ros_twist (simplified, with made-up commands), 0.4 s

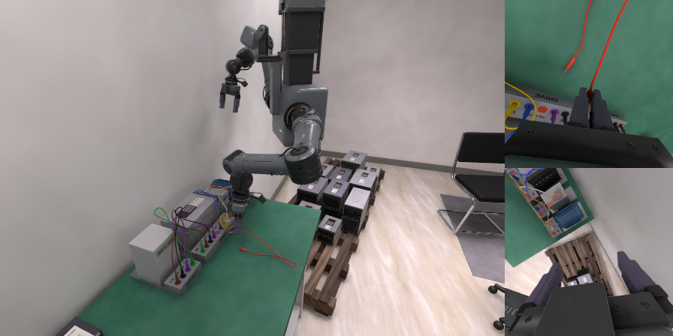R 312 -185 483, 18 5 -98, 61 -79 7, 94. L 350 392 133, 14 21 -97, 23 94 24, 10. Base. Camera 417 1217 817, -14 -88 -45, -99 17 -2

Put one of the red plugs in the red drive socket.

right_twist: {linear: {x: 0.000, y: 0.000, z: 0.000}, angular: {x: 0.00, y: 0.00, z: 0.00}}
right_gripper: {position: 0.094}
left_twist: {linear: {x: 0.001, y: -0.018, z: 0.101}, angular: {x: 0.36, y: 0.16, z: -0.35}}
left_gripper: {position: 0.000}
cmd_vel: {linear: {x: 0.000, y: 0.000}, angular: {z: 0.000}}
